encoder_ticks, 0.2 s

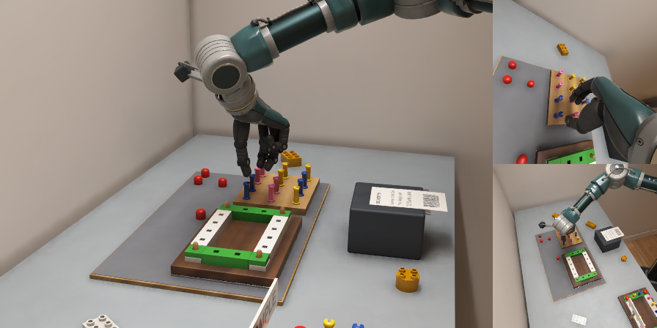R joints 51 102 -80 72 83 -94 142, 157 -716 83, 0 -1 -100, -99 -17 0, 31, tips 15 24 124, 24 70 125, 6 70 125, -10 40 66, -22 39 59. Torso joints 670. Base. Camera 829 74 443, -60 -73 -33, -77 64 0
2628,3212,1136,2870,2989,976,3663,31,15,24,124,24,70,125,6,70,125,-10,40,66,-22,39,59,670,0,0,2048

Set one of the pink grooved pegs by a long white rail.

2619,3155,1119,2646,3055,948,3627,31,15,23,124,24,70,125,6,70,125,-10,40,66,-21,39,59,670,0,0,2048
